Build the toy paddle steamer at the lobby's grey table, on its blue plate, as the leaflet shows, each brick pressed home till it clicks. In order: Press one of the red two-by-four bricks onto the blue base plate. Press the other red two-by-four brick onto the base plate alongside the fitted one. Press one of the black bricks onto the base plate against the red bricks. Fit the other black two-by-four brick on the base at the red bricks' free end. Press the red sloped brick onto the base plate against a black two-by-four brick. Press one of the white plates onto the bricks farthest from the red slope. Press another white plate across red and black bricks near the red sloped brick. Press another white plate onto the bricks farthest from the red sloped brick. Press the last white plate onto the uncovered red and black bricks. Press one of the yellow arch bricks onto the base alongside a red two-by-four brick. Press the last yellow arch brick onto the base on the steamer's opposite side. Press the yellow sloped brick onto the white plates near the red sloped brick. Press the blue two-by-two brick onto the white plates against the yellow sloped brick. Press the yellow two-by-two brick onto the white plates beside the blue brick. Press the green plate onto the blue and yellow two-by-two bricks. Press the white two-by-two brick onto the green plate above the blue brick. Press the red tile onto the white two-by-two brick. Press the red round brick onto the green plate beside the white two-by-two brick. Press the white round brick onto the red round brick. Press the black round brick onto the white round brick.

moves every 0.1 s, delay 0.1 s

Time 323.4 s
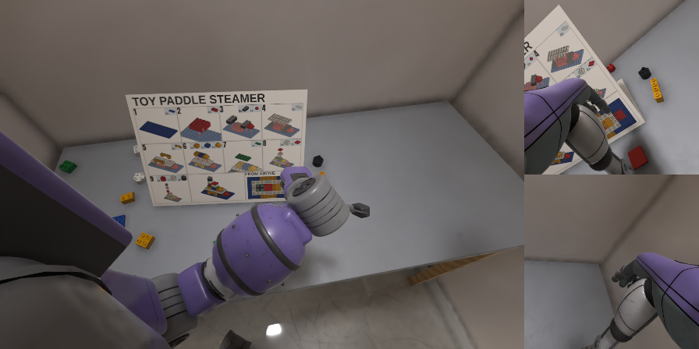C555 R593500300500600500550500587096t515488623i521606624m504606625r487607622e608499227 L521623321497600505504505400057t515502625i515404626m506457574r490460566e459601258 E530555

L545520535497516498500e506482566
L536523544497515499500e504476564
L520521546497512499500e503479546
L509518544498509498500e502485529
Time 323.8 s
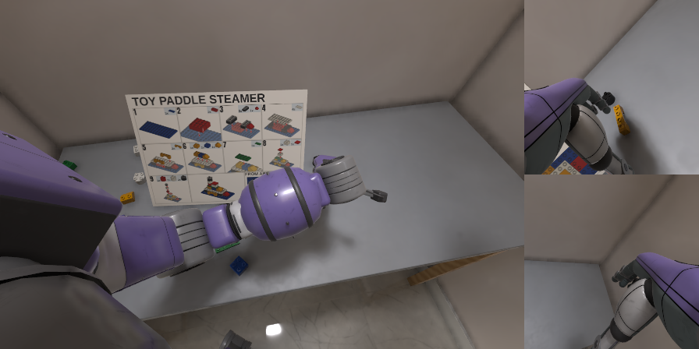C555 R593500300500600500550500587096t515488623i521606624m504606625r487607622e608499227 L540632336498600502480502402057t515502625i515404626m506457574r490460566e463594284 E530555

L502513533499506498500e500491517
L499508523499504498500
L498504512
hold
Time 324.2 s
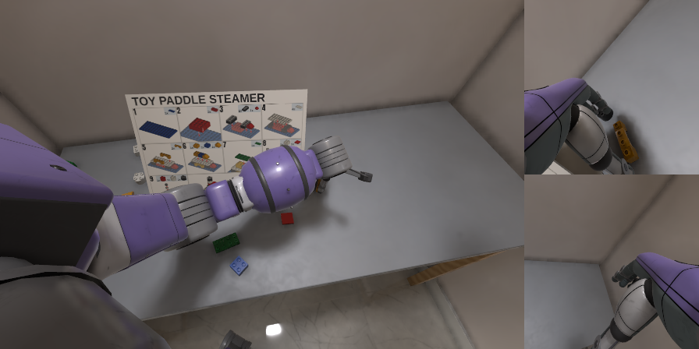C555 R593499300500600500550500587096t515488623i521606624m504606625r487607622e608499227 L541636348500600500472500404057t515502625i515404626m506457574r490460566e465589293 E530555

hold
L499500501
hold
hold
hold
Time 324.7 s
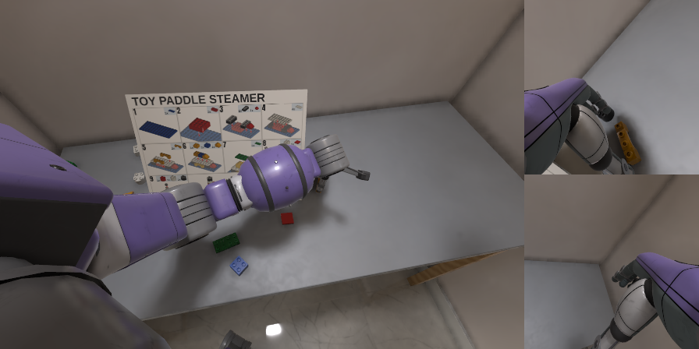C555 R593499300500600500550500587096t515488623i521606624m504606625r487607622e608499227 L541637349500600500472500404057t515502625i515404626m506457574r490460566e464589294 E530555

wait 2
L499512500500500501500t500496500i499504500
L498523499
L499521499t500496500i500504500
L500512500t500497498i500504498
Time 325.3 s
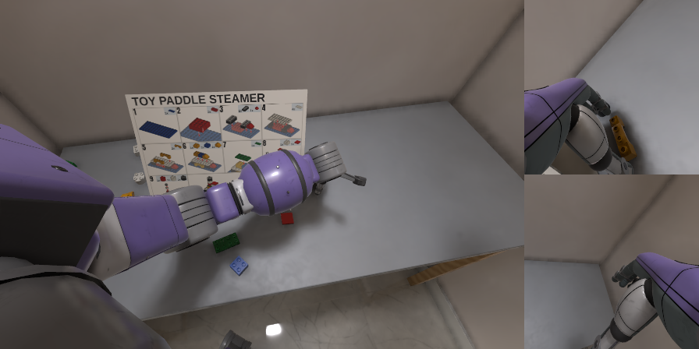C555 R593499300500600500550500587096t515488623i521606624m504606625r487607622e608499227 L540643348499600500472500404052t515499625i515408626m506457574r490460566e465590292 E530555

L500506500t500496497i500504497
Lt500495494i500505493
Lt500495493i500504492
Li500504492
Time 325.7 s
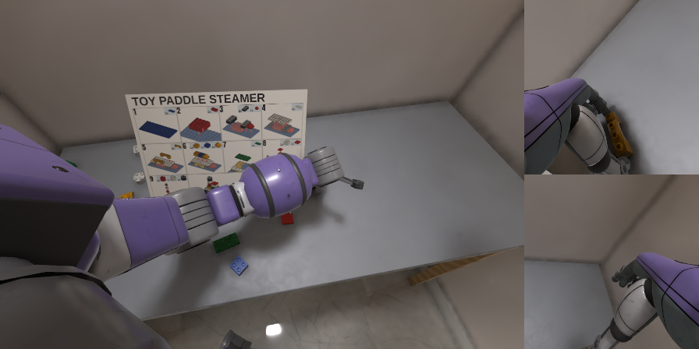C555 R593499300500600500550500587096t515488623i521606624m504606625r487607622e608499227 L540645349500600500472500404044t515494621i515413622m506457574r490460566e465590292 E530555

Lt500495493i500502496
Lt500494500i501505502m500500499r500500499
Lt500489501i501512503m500500497r500500497
Lt501485502i502518501
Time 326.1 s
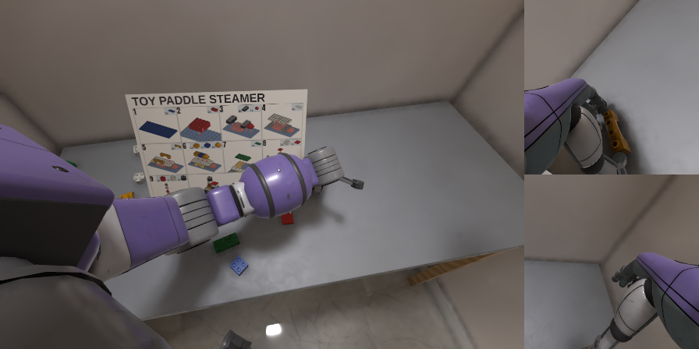C555 R593499300500600500550500587096t515488623i521606624m504606625r487607622e608499227 L540645348500600500472500404039t515490615i515415617m506457574r490460565e465590292 E530555

Lt501485499i502517498m500500497r500500497
Lt502484497i502516496m500500497r500500497
Lt501484497m500500497
Lm500500497r500500497
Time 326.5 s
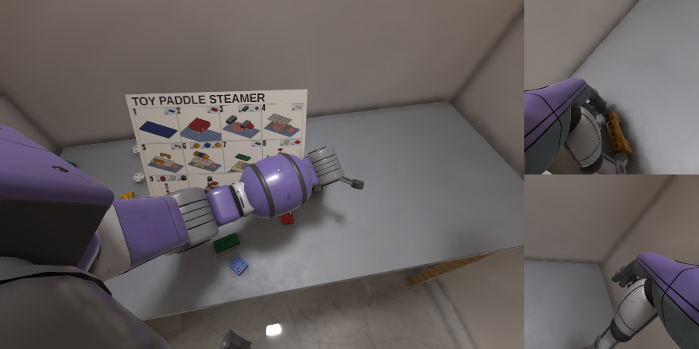C555 R593499300500600500550500587096t515488623i521606624m504606625r487607622e608499227 L540645348500600500472500404038t516490617i516417618m506456570r490459561e465590292 E530555

L500498500m500500497
L500489499m500500497r500499497
L499478498501499500500
L497466494502496501500m500500497r500499498
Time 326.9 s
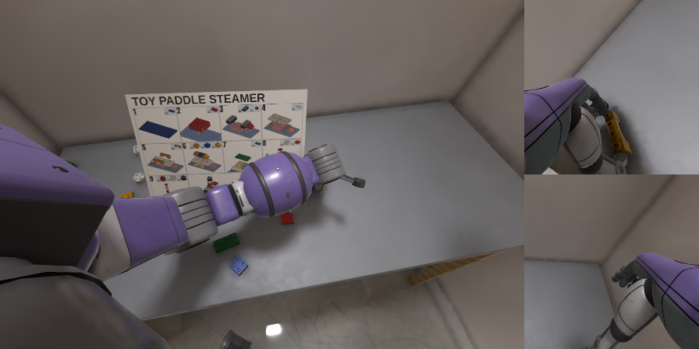C555 R593499300500600500550500587096t515488623i521606624m504606625r487607622e608499227 L540643348500600500472500404038t515490617i516417618m506456566r490459559e465590292 E530555

L494457488502493502500
L488452479502491502500e494500500
L479453472502490503500t502484498m500499499r500499499
L467460468502489503500
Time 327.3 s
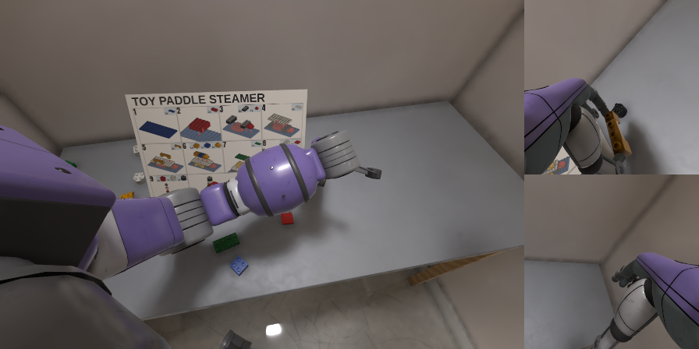C555 R593499300500600500550500587096t515488623i521606624m504606625r487607622e608499227 L536623342498600504483503402038t515490616i516417618m506456564r490458557e463590292 E530555

L457472467502487503500
L449485469502486504500
L444495472502484504500
L442504477502483504500
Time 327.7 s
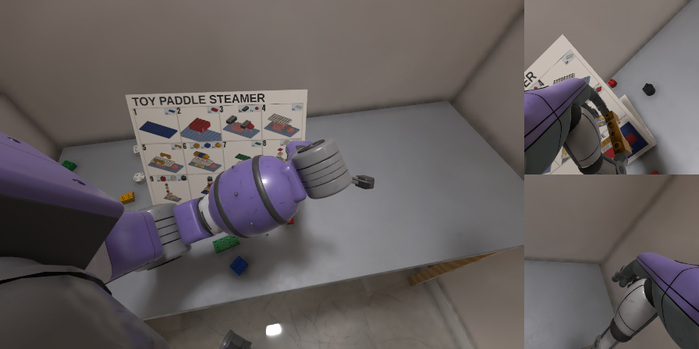C555 R593500300500600500550500587096t515488623i521606624m504606625r487607622e608499227 L520613330493600506499506400039t516490616i516417618m506455563r490457556e453594286 E530555

L441508481501482504500e468509467
L440511483501481503500e473511454
L440512484501480503500e476508449
L440512485500478503500e482505446
